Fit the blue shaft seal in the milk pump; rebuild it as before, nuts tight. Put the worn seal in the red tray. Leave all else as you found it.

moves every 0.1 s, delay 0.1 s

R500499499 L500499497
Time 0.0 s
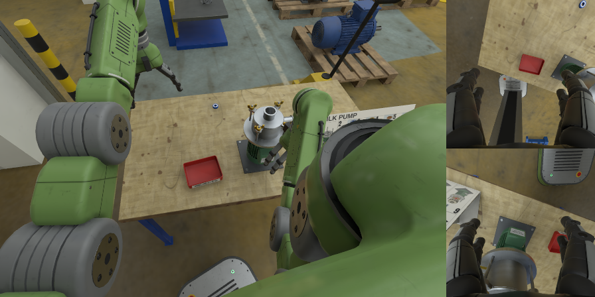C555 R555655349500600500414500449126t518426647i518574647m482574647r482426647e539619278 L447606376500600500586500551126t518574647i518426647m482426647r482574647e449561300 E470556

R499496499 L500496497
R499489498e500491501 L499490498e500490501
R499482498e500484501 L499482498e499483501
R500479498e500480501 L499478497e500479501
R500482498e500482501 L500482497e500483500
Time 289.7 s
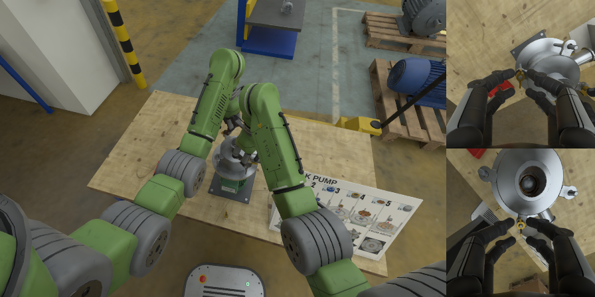C556 R520647343500600500574500567018t518483646i518517646m482517647r482483647e542602271 L501647377500600500566500425018t519517647i518483647m482483647r482517647e475610309 E506556

hold
R500509499t500505500i500495500m500495500r500505500 L500507498500501500500t499495500i500505500m500505500r500495500
R500516499500501500500 L500515499
R500513499t500505500m500495500r500505500 L500512499500501500500t500495500i500505500m500505500r500495500
R500504499t500505500i500495500m500495500r500505500 L500504499t500495500i500505500m500505500r500495500
Rt500505500i500495500m500495500r500505500 Lt500495500i500505500m500505500r500495500
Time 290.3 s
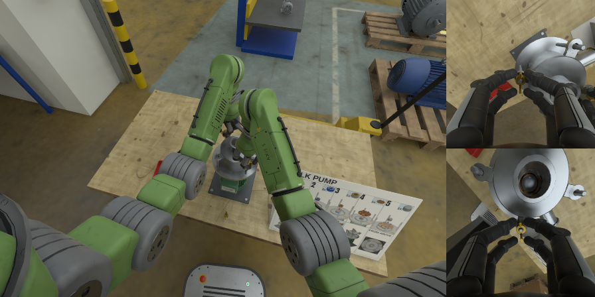C556 R520651343500600499575500566009t518488646i518512647m482512647r482488647e542605271 L502651377500600500565500424008t518512647i518487647m482487647r482512647e475613309 E506556

R500499498501504500500t500505500i500495500m500495500r500505500 L499499498500504500500t500495500i500505500m500505500r500495500
R500499498501524500500t500499500i500495500m500499500r500505500 L499499498500523500500t500500499i500506500m500506500r500495500
R500500499500546500500t500503499i500497499m500495498r500503499 L499499498500543500500t500497499i500505498m500504498r500496498
R500500499500559500500t500507496i500492496m500489495r500508496 L499499498500555500500t500494497i500511495m500508496r500489495
R500500499500562500500t500512494i500488493m500483492r500512493 L500499498500558500500t500489496i500515492m500513493r500484492
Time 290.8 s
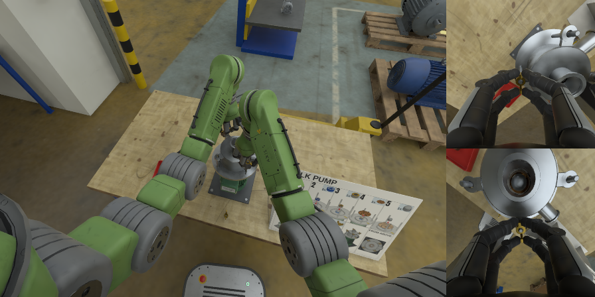C556 R520651343500600500592500538002t518490647i518507647m482511648r482493647e542607271 L502651377500600500538500408001t518508647i518491648m482492648r482509648e475613309 E506556

R500499498500562500500t500512494r500513493e499508505 L499499498500559500500t500490495i500516492m500514493
R500499498500562500500i500488494e499502503 L499499499500558499500e500496500
R500499499500562500500t500511495 L499499499500558499500
R500498498500562500500e499500502 L499498499501558500500t500491496e500499502
R500499499500562500500e500497501 L500498499501559500500e501499502
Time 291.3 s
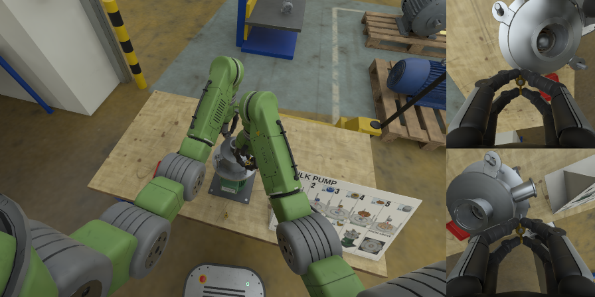C556 R520652343500600500575500433000t518492646i518507646m482508646r482493646e542612272 L502652376500600500439500421000t518507646i518492647m482493646r482508647e475612308 E506556

R500499499500561499500 L500498499500559500500
R500498498500562499500 L500499499500558500500
R499499499500562500500 L500499499500558500500
R500499499500562500500 L500498499500558500500
R500499499500562500500 L500499499500559500500
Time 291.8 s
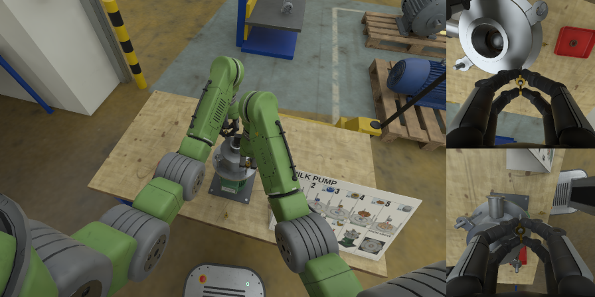C556 R521652343500600500472500404000t518492646i518507646m482508646r482493646e541614273 L502652376500600500401500515000t519507646i518492647m482493646r482508647e475610307 E506556

R500499499500562500500 L500499499501559500500
R500498499500561500500 L500499499501558500500
R500499499500562500500 L500499499500558500500
R500499499500562500500 L500499499500558500500
R500499499500562500500 L501499498500559500500
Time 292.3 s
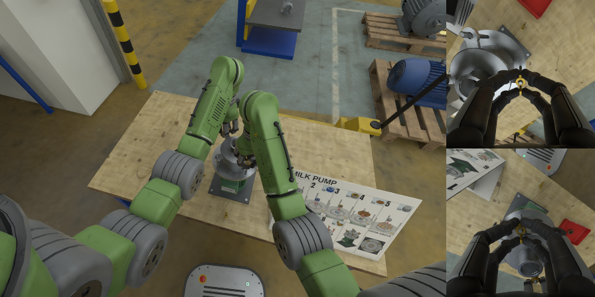C556 R521652343500600500401500483000t518492646i518507646m482508646r482493646e541618274 L501652377500600500465500593000t519507646i518492647m482493646r482508647e474606306 E506556

R500499499500562500500 L501499498500559500500
R500499499500562500500 L501499498500559500500
R500499499500562500500 L500499498500558499500
R500499499500562500500 L500499498500558499500
R500499499500562500500 L500499498500558500500
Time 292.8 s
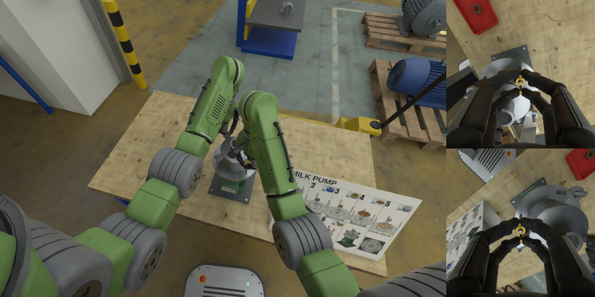C556 R521652343500600500442500581000t518492646i518507646m482508646r482493646e541618274 L502652377500600500564500577000t519507646i518492647m482493646r482508647e474602305 E506556

R500499498500562500500 L500499498500558500500
R500499498501562500500 L500499498500558500500
R500499499501562500500 L500499498500559500500
R500499499500558500500 L500499498500559500500
R500499499500537500500 L500499498500558499500
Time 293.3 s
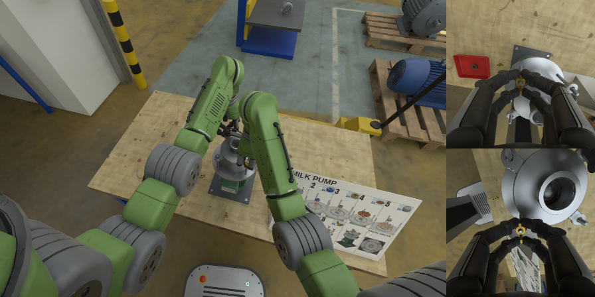C556 R520652343500600500548500588000t518492646i518507646m482508646r482493646e541618273 L502652377500600500598500482000t519507646i518492647m482493646r482508647e474597305 E506556

R500498499500514500500e500495500 L499499498500554499500e499496501
L499499498500535500500
L500499498500514500500
Lt500492496i500516492m500512494r500484492
hold
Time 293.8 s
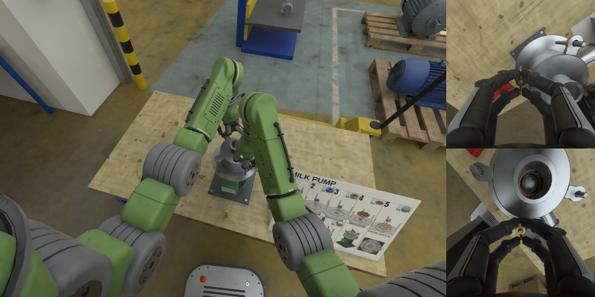C556 R520653343500600500574500567000t518492646i518507646m482508646r482493646e541618273 L502653377500600500560500420000t519507646i518492647m482493646r482508647e473596304 E506556

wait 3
R500498498
hold
hold
Rt500506498i500494498m500492497r500506498 L499498498t500496498i500508496m500507497r500492496
Rt500499500i500499500m500499500r500501500 L499496498t500499500i500500501m500500501r500499500
R500497499i500501500m500501500r500499500 L499493498t500501500i500499500m500499500r500501500
